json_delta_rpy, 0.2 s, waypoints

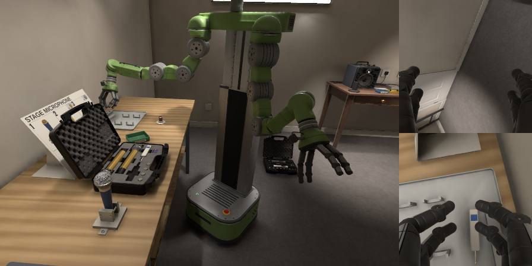R 449 -631 109, 41 23 -88, 47 -88 -1, 28, tips 18 -22 146, 18 22 147, -18 22 147, -18 -22 146. L 407 610 175, 45 56 -70, -28 -65 -71, 126, tips 18 74 147, 18 -74 147, -18 -74 147, -18 74 147. Base. Camera 1099 686 590, -69 -58 -44, -66 76 3

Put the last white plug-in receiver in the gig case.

{"right": {"position": {"x": -9.9, "y": -23.5, "z": -17.2}, "rotation": {"roll": -0.7, "pitch": 0.0, "yaw": -0.4}, "thumb": {"thumb_x": 0.0, "thumb_y": 0.2, "thumb_z": 0.4}, "index": {"index_x": 0.0, "index_y": -0.4, "index_z": 0.3}, "middle": {"middle_x": 0.0, "middle_y": 0.1, "middle_z": -0.8}, "ring": {"ring_x": 0.0, "ring_y": -0.1, "ring_z": 0.0}}, "left": {"position": {"x": -0.1, "y": -0.2, "z": 0.2}}, "base": {"forward": 0.1, "left": 0.0, "turn_left": 0.0}}
